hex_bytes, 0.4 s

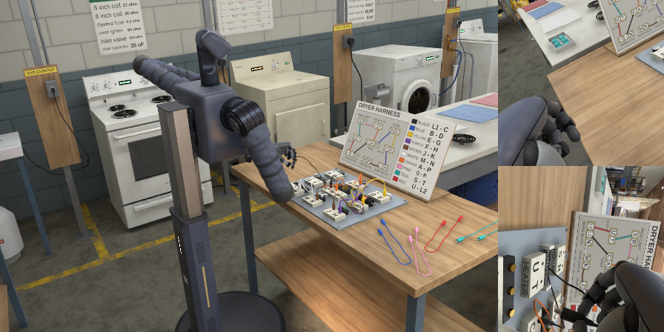R 142 738 1771, 68 60 -42, 54 -3 84, 0, tips 18 35 106, 19 56 108, 7 45 62, -10 43 55, -22 42 50. L -158 594 2143, 12 94 -32, -94 0 -35, 14, tips 17 -27 106, 17 -67 108, 6 -44 74, -10 -40 66, -22 -39 60. Base. Camera 865, -3 38 92, 100 8 0

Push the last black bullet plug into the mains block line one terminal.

9CE7CA9B77C26427F6FFF7F67E88137F5819814800800800802802810800800800800800800800800800D9F800800800800800800800800800800800800800800800800800800
